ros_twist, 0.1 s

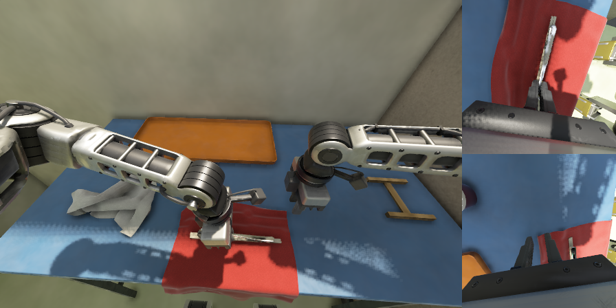R 352 -154 57, 0 0 -100, -100 2 0, 24. L 280 16 31, -1 -19 -98, -100 1 0, 5. Base. Camera 121 4 467, 70 3 -71, 4 -100 0

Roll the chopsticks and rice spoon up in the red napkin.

right_twist: {linear: {x: 0.000, y: 0.000, z: 0.000}, angular: {x: 0.00, y: 0.00, z: 0.00}}
right_gripper: {position: 0.024}
left_twist: {linear: {x: 0.000, y: 0.003, z: -0.010}, angular: {x: 0.00, y: 0.00, z: 0.00}}
left_gripper: {position: 0.000}
cmd_vel: {linear: {x: 0.000, y: 0.000}, angular: {z: 0.00}}
